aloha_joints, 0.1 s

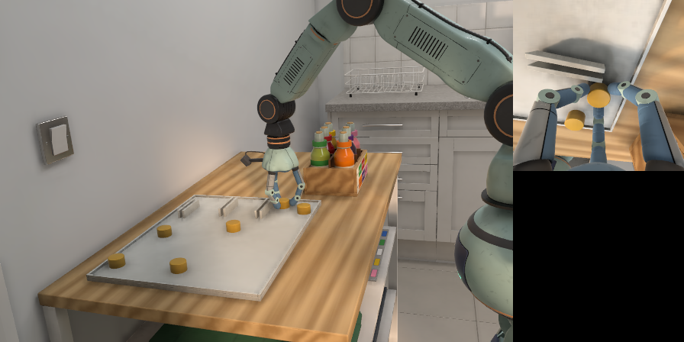R joints 18 43 90 3 41 88, 520 -176 25, 0 0 -100, -31 -95 0, 32, tips 0 -24 147, 21 12 146, -21 12 147. Torso joints 304. Base. Camera 127 1021 478, 34 -90 -28, -94 -34 -8
[0.318, 0.755, 1.571, 0.044, 0.719, 1.540, 0.23, 0.000, -0.024, 0.147, 0.021, 0.012, 0.146, -0.021, 0.012, 0.147, 0.304, 0.000, 0.000, 0.000]

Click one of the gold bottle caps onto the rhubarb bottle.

[0.318, 0.753, 1.571, 0.044, 0.721, 1.540, 0.12, 0.000, -0.018, 0.144, 0.014, 0.008, 0.143, -0.013, 0.008, 0.143, 0.304, 0.000, 0.000, 0.000]
